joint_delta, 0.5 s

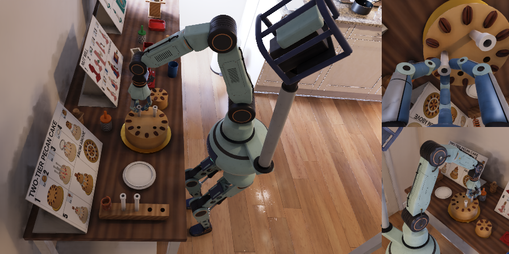R joints 19 11 111 3 50 -125, 397 -137 148, -1 -1 -100, -26 97 0, 15, tips 0 -17 146, 13 7 146, -13 7 146. Torso joints 268. Base. Camera 545 846 1181, -26 -61 -75, -96 24 14

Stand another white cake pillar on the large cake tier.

R490482489498529512526t500486500i513508501m487508500
